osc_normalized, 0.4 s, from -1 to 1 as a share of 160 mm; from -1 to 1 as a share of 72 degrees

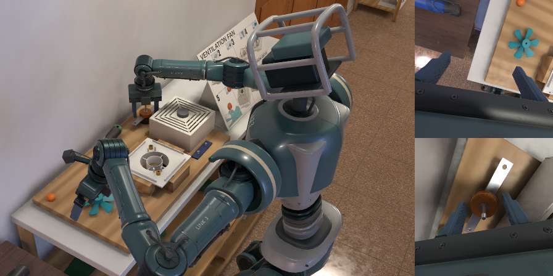R 633 -109 61, 7 -8 -99, -71 -70 1, 63. L 367 417 218, 37 6 -93, 19 -98 1, 110. Base. Camera -382 1054 1220, 42 -65 -63, -81 -58 6

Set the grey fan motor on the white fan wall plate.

[0.001, -0.001, -0.003, 0.000, 0.000, 0.000, -0.09, 0.000, 0.000, 0.000, 0.000, 0.000, 0.000, -1.00, 0.000, 0.000, 0.000]
